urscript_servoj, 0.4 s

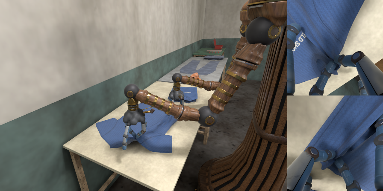R joints 49 11 -73 105 11 -108 37, 546 -116 817, 0 0 -100, 98 -18 0, 0, tips 0 -12 176, 129 0 171, 0 7 173, -116 0 177. L joints 31 22 -13 94 5 -115 -21, 634 455 904, 0 0 -100, -100 7 0, 0, tips 0 10 175, 115 0 177, 0 -9 173, -116 0 177. Torso joints 472. Base. Camera 218 1127 1492, 42 -82 -39, -90 -44 -6
servoj([0.8580, 0.1985, -1.2665, 1.8263, 0.1981, -1.8767, 0.6405]) # right
rq_move(255) # right
set_thumb([0.000, -0.012, 0.176]) # right
set_index([0.129, 0.000, 0.171]) # right
set_middle([0.000, 0.007, 0.173]) # right
set_ring([-0.116, 0.000, 0.177]) # right
servoj([0.5454, 0.3779, -0.2255, 1.6488, 0.0960, -2.0142, -0.3642]) # left
rq_move(255) # left
set_thumb([0.000, 0.010, 0.175]) # left
set_index([0.115, 0.000, 0.177]) # left
set_middle([0.000, -0.009, 0.173]) # left
set_ring([-0.116, 0.000, 0.177]) # left
set_torso([0.472])
set_base([0.000, 0.000, 0.0000])

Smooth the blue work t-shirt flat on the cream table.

servoj([0.8437, 0.2126, -1.2570, 1.8298, 0.2111, -1.8858, 0.6498]) # right
set_thumb([0.000, 0.007, 0.163]) # right
set_index([0.130, 0.000, 0.171]) # right
set_middle([0.000, -0.016, 0.156]) # right
set_ring([-0.115, 0.000, 0.177]) # right
rq_move(254) # left
set_thumb([0.000, -0.007, 0.163]) # left
set_middle([0.000, 0.016, 0.154]) # left
set_ring([-0.115, 0.000, 0.177]) # left
